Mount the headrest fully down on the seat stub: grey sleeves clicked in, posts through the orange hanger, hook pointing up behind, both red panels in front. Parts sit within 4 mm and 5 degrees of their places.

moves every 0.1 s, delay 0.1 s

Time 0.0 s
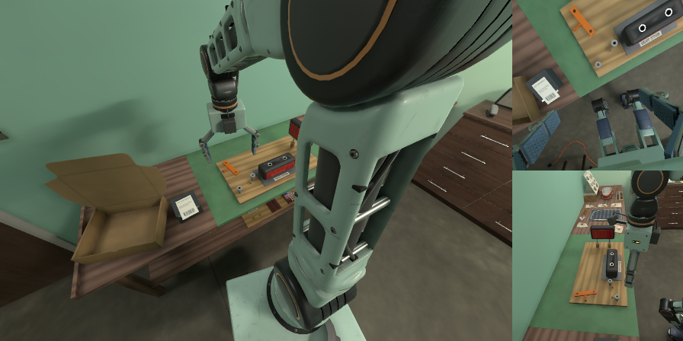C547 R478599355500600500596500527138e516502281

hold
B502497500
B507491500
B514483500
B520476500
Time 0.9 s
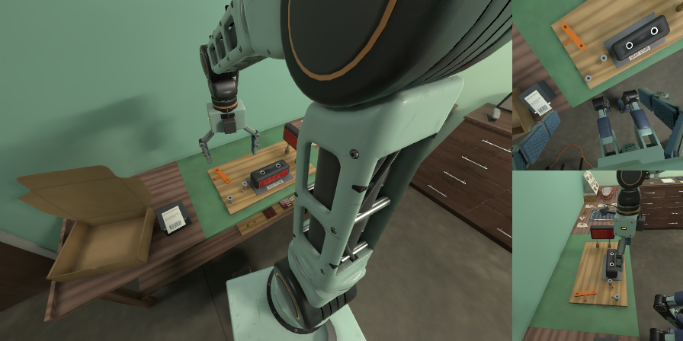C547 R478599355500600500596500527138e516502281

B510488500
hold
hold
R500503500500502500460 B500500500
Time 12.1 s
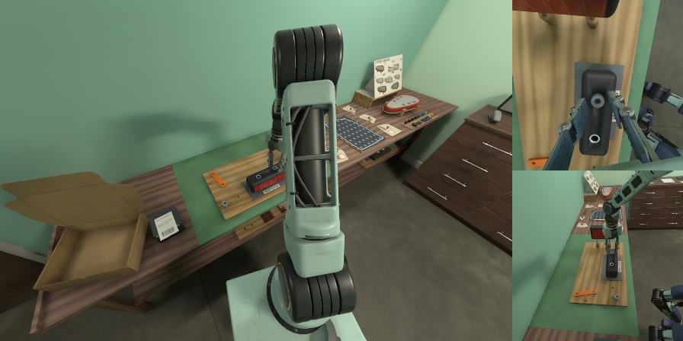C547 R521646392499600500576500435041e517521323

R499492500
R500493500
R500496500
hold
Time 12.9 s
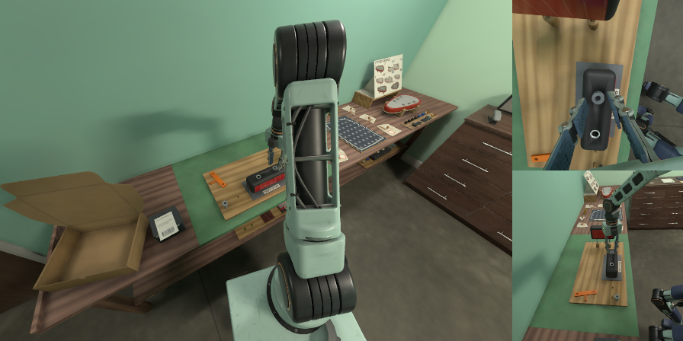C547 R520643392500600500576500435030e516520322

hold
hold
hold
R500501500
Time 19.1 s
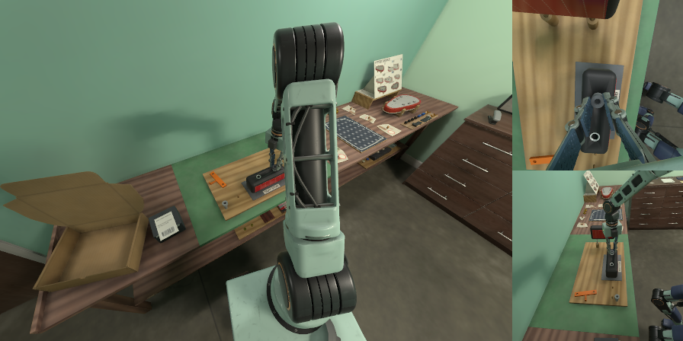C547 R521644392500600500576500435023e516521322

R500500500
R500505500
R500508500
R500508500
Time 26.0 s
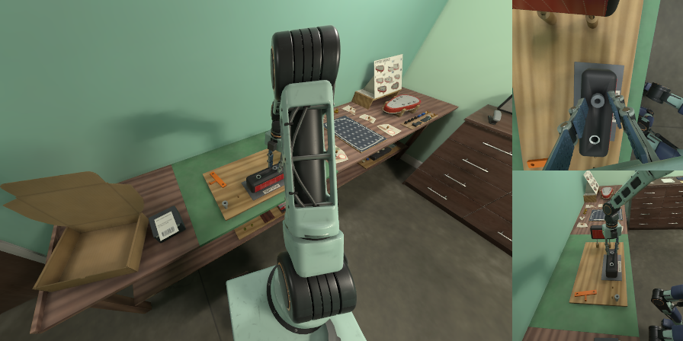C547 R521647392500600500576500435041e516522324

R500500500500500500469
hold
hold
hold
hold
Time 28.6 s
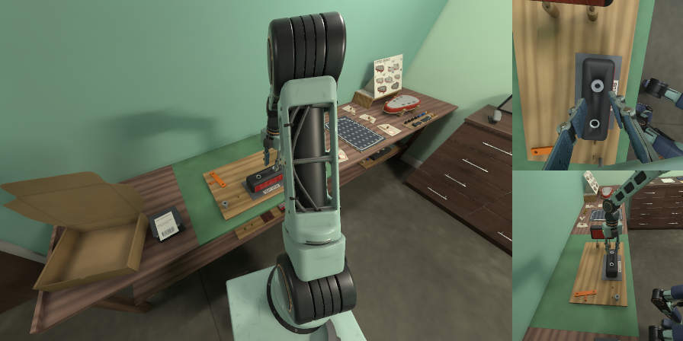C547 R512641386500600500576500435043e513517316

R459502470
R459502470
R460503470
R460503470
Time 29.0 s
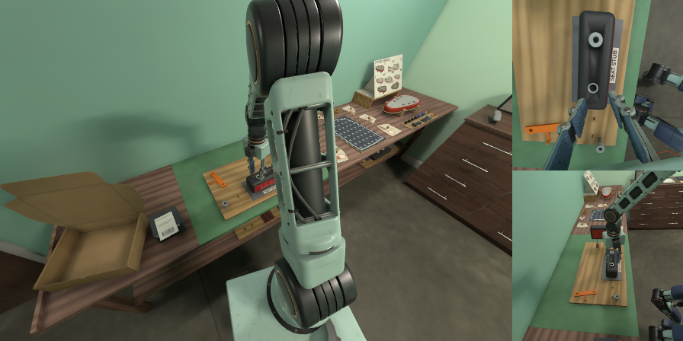C547 R494642372501600500576500435043e506513308

R460502471500500501500
R460502471
R460502470
R460502470
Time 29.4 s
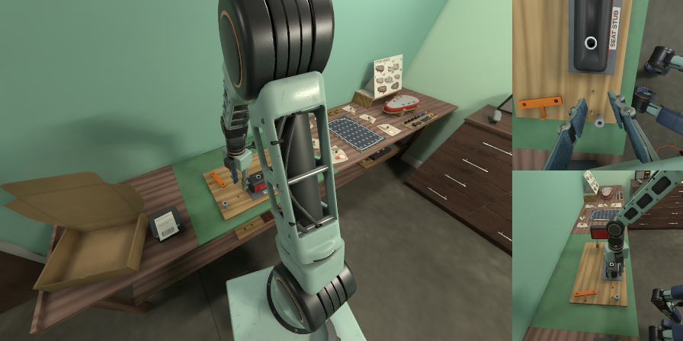C547 R477643359500600500576500435043e501511301

R464504473
R470506477
R482509486
R493510495
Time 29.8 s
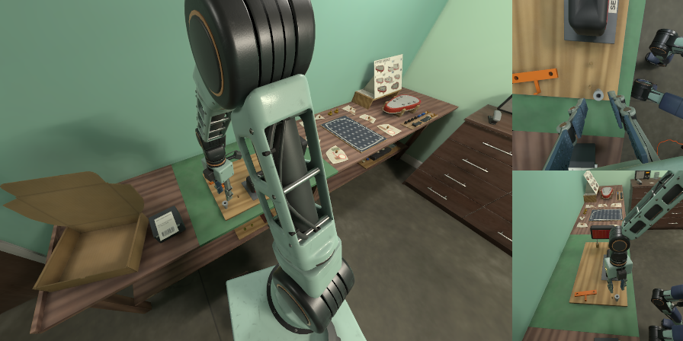C547 R465645350500600500576500435043e497511298

R499508500
hold
hold
hold
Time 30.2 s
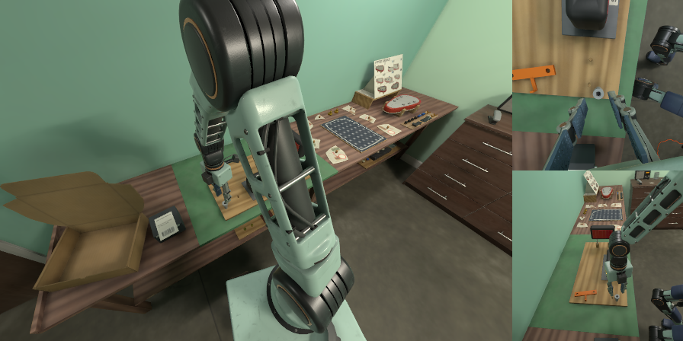C547 R464647349500600500576500435043e495512299

hold
R500504500
R501510500
R501517499
R500521499
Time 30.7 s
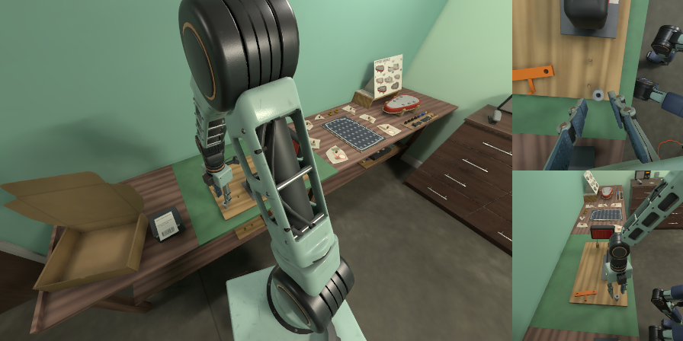C547 R464651349500600500576500435043e494513302

R500520500
R500514500
hold
hold
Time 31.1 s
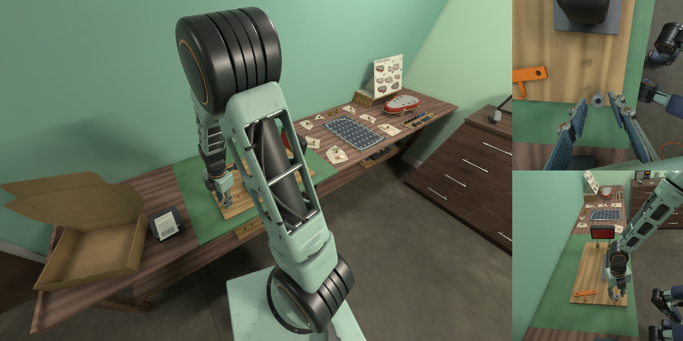C547 R464657349500600500576500435043e491516305

R500500500
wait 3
R500500500500500500467
hold
hold
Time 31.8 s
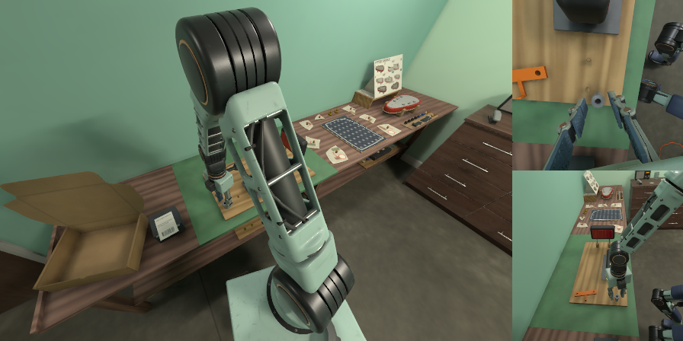C547 R464657349500600500576500435036e491516305

hold
hold
hold
hold
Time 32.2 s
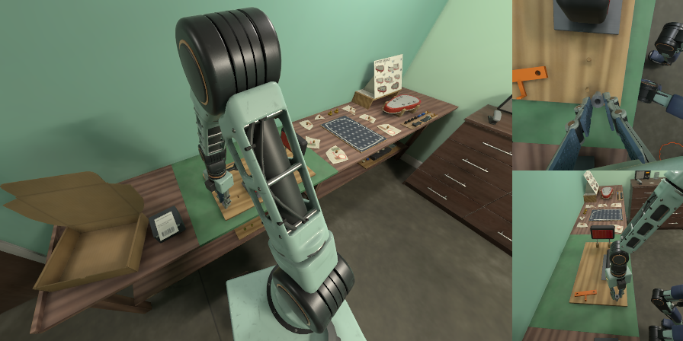C547 R464657349500600500576500435023e491516305

hold
R500496500
R500490500
R504482503
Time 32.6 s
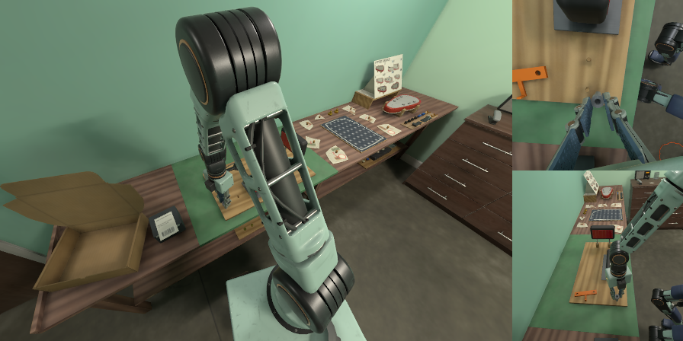C547 R464656349500600500576500435023e492515304

R512473510
R521468518
R530468525
R534472528
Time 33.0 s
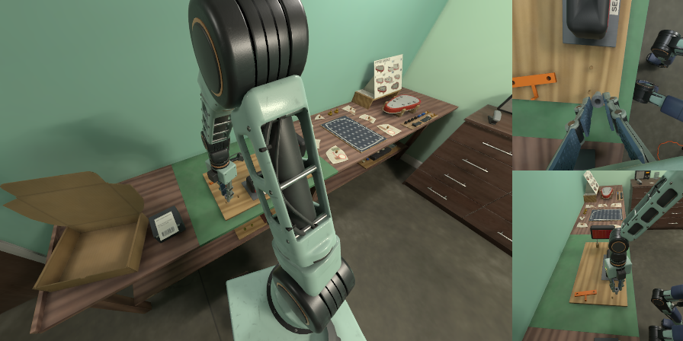C547 R471644355499600500576501435023e500510300

R535474529
R537477531
R539483533
R539490533
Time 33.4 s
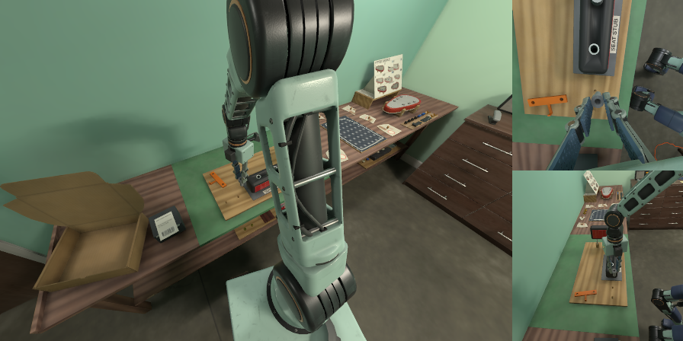C547 R487633368499600500576500435023e507510302

R536496530
R527502522
R515509512
R505510504
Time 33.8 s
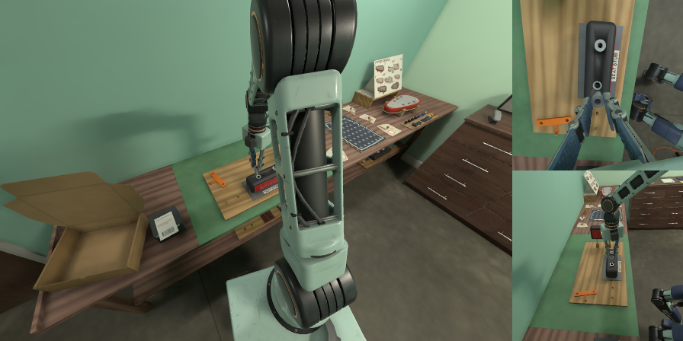C547 R500632379499600500576500435023e509512309

R501505501
hold
hold
hold
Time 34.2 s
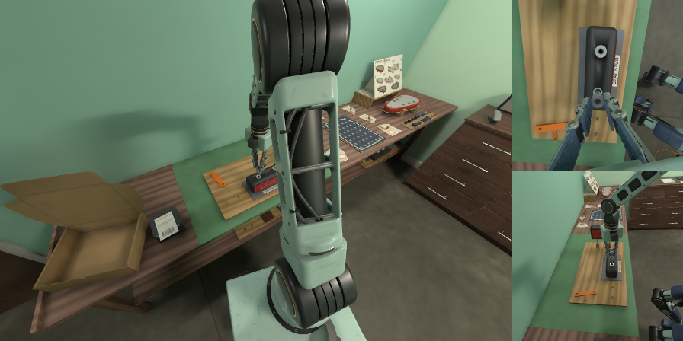C547 R501634380500600500576500435023e509513309

hold
R499505500
R499509500
R499511500
R499512500
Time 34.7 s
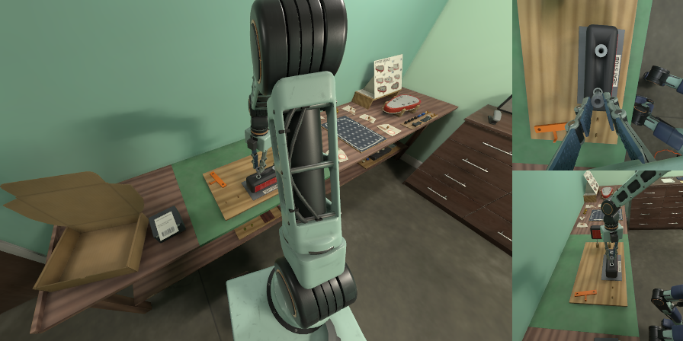C547 R501637380500600500576500435023e509514311

R500515500
R500517500
R500517500
R500517500
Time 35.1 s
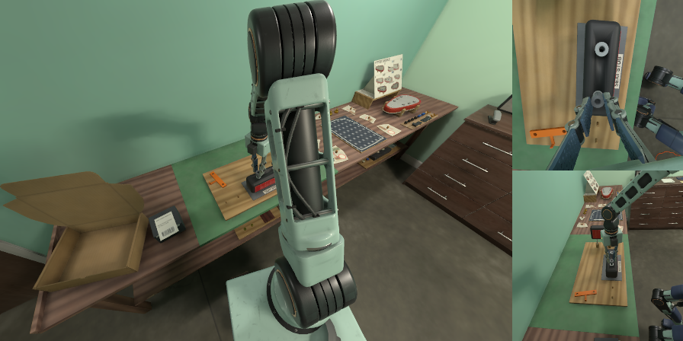C547 R501644380500600500576500435023e508516314

R500516500
R499514500
R499517500
R499521500
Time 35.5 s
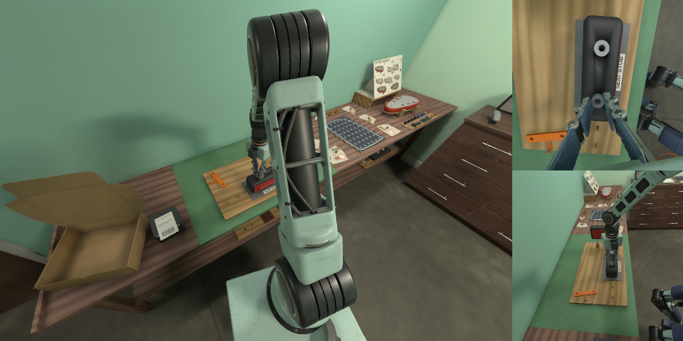C547 R501647381499600500576501435023e507517317

hold
hold
R499516500
R499511500
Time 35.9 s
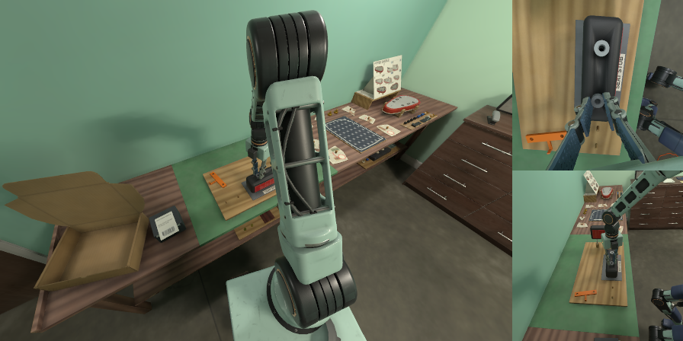C547 R501647381499600501576501435023e507518318

R499505500
R499500500
R499499500
hold
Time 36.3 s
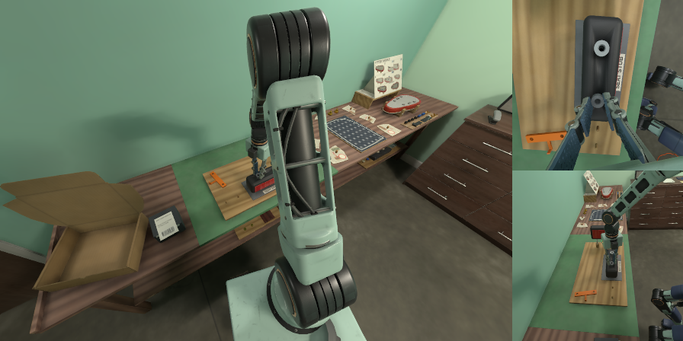C547 R501646380499600500576501435023e508517315

hold
hold
R499498500
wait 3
R499498500499500499520
hold
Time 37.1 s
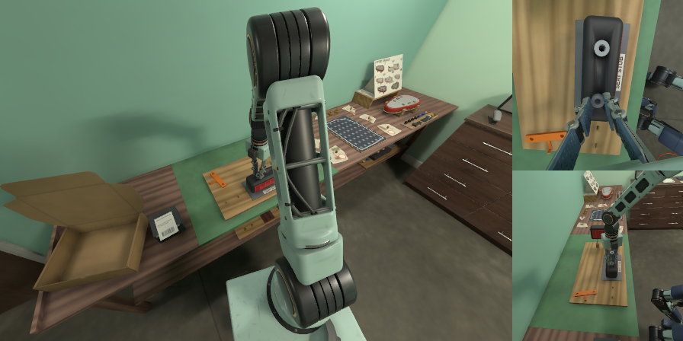C547 R501647380499600500576501435023e507517315

hold
R501500500500500500500
hold
hold
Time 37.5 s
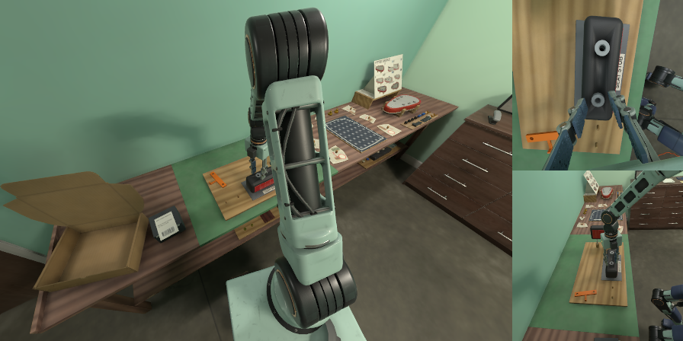C547 R500646380500600500576500435043e507517315

hold
hold
R500495500500500500504
R499488500500499500500
R494485501500495500500
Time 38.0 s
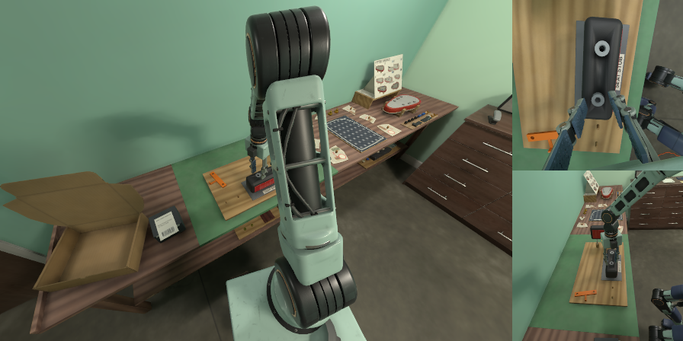C547 R500643380500600500576500435047e508516314

R488487502500490500500
R482492502500486500500
R480498502500483500500
R480501502500482500500
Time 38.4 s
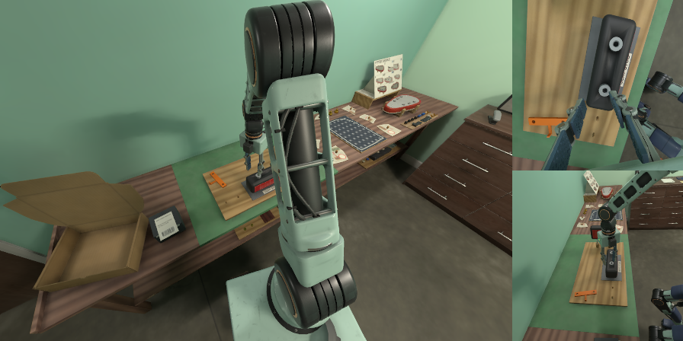C547 R494640381500600500588500452047e507516313

R480501502500482500500
R481501502500482500500
R482502502500483500500
R482503503500483500500
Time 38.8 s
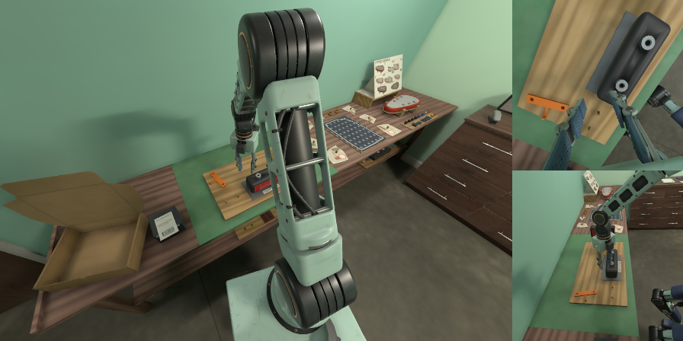C547 R485640382500600500597500477047e505517315

R480504503500482500500
R479504503500482500500
R479505502500483500500
R478506502500483501500
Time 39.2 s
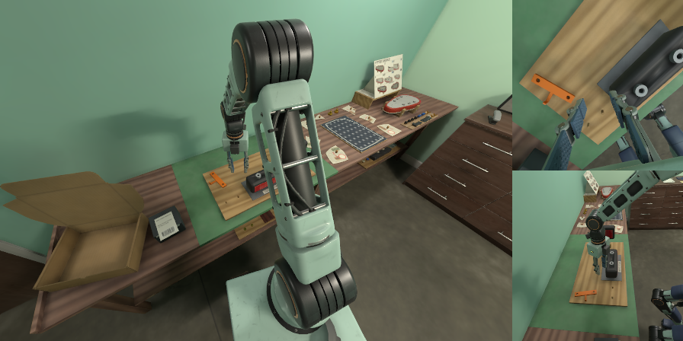C547 R476642383500600500600500505047e502520318

R477508502500483501500
R478508503500482500500
R478508503500482500500
R478508502501483500500
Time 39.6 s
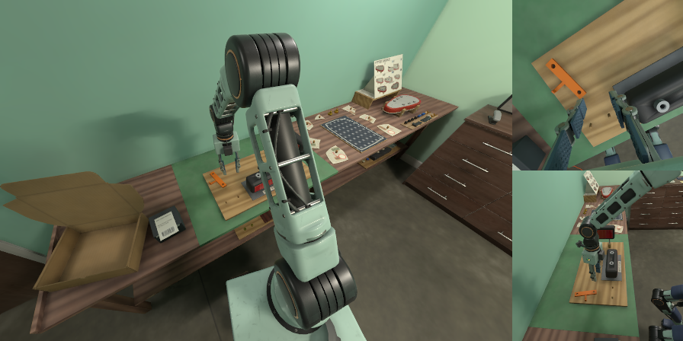C547 R468645384500600499596500528047e500523320

R479508502501482500500
R480507502500482500500
R481507503500483500500
R481508502500484501500
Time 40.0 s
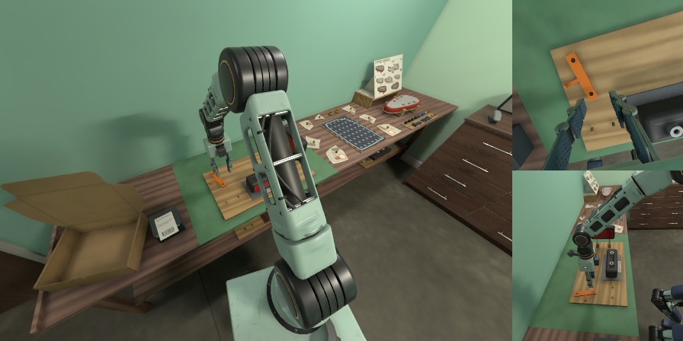C547 R457649385501600500583500556047e496528325

R485510502500486501500
R491511502500492500500
R496512500500497500500
R499507500
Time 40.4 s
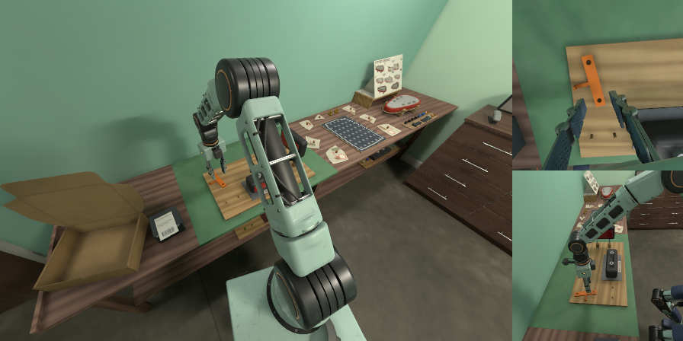C547 R453654385500600499575500567047e494532328

R500503500
hold
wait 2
R500505500
R500512500
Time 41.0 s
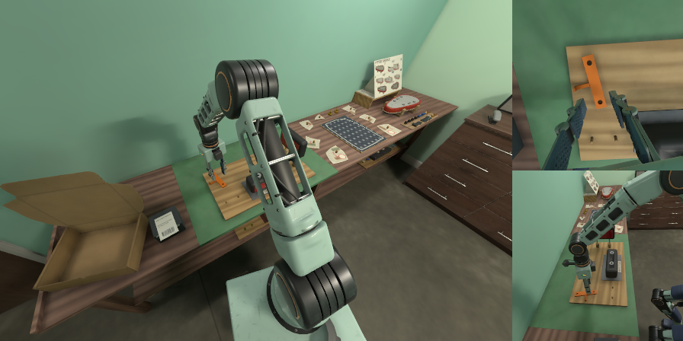C547 R453654385500600500575500567047e494533328

R500520500
R500523500
R500520500
R500514500
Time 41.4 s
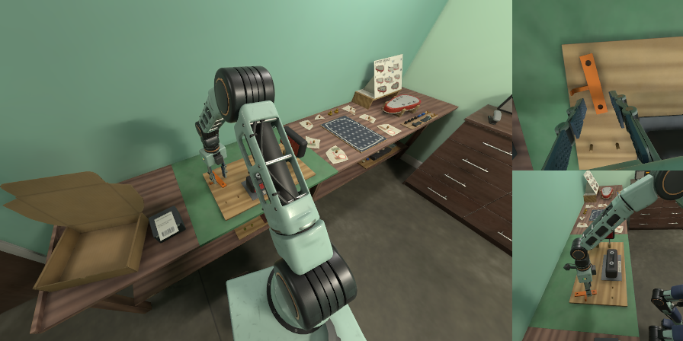C547 R453663385500600499575500567047e492537331

R500507500
R500502500
hold
hold
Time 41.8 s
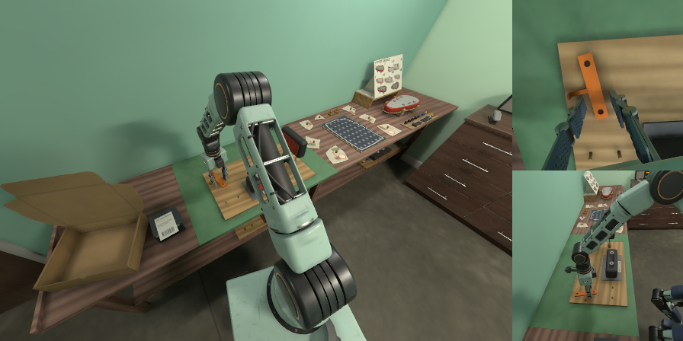C547 R453666385500600500575500567047e492538332

hold
R500500500500500500463
hold
hold
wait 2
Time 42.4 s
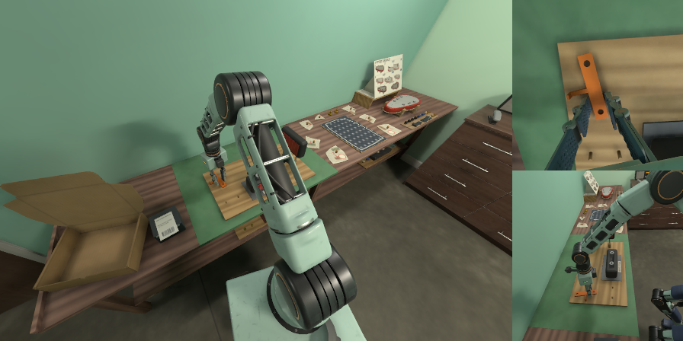C547 R453666385500600500575500567024e492538332

hold
hold
hold
R500496500
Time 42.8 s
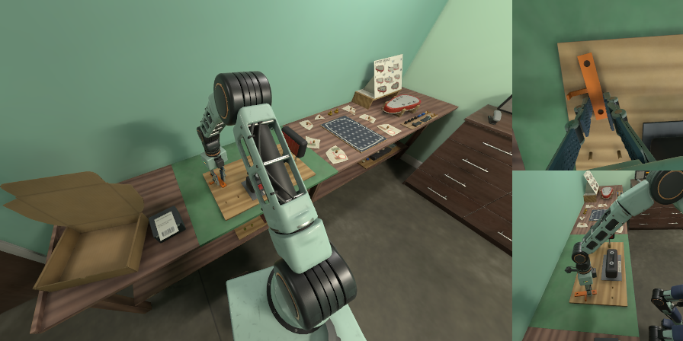C547 R453666385500600500575500567024e492538332

R500490500
R503484500500503500500
R508480499500508500500
R512480499500512500500
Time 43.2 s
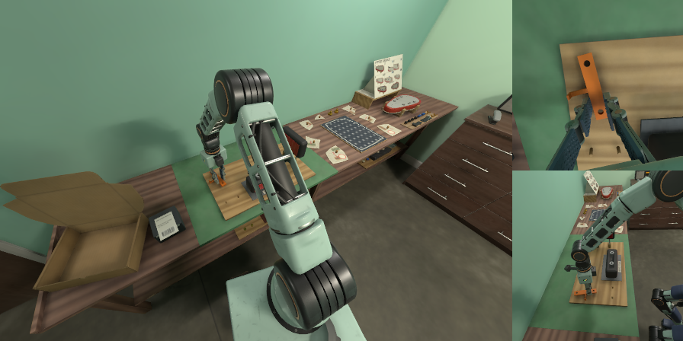C547 R454661385500600500577500564023e493534329

R515483499500516500500
R517485499500518500500
R518487499500518500500
R517487499500518500500
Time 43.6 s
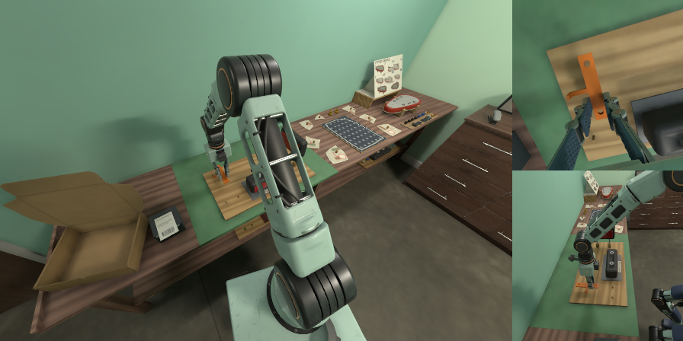C547 R460653385500600500590500543023e496528325

R516487500499518500500
R517487499499518500500
R518487499500518499500
R517487499500518499500
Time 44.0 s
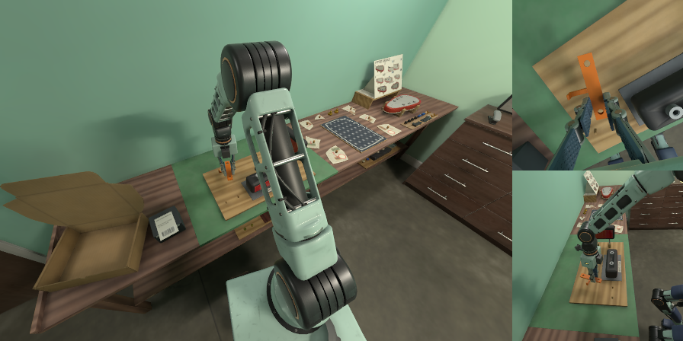C547 R468648384499600500599501517023e499524321

R517488499500518500500
R518489499500518500500
R518490499500518500500
R518491499500518500500
